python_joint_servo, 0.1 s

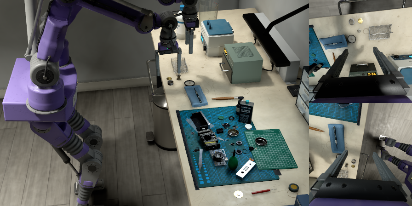R joints -6 16 113 -1 82 -87, 459 -124 148, 0 0 -100, -100 -6 0, 80. L joints -13 35 96 -2 83 13, 578 42 172, 0 0 -100, 0 100 0, 80. Torso joints 292. Camera 262 -1646 1104, 7 80 -59, 99 -11 -3
right.servo_j([-0.107, 0.280, 1.968, -0.013, 1.440, -1.527])
right.gripper.move(0.080)
left.servo_j([-0.220, 0.619, 1.674, -0.029, 1.444, 0.222])
left.gripper.move(0.080)
torso.move(0.292)

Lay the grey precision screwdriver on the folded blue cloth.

finish()
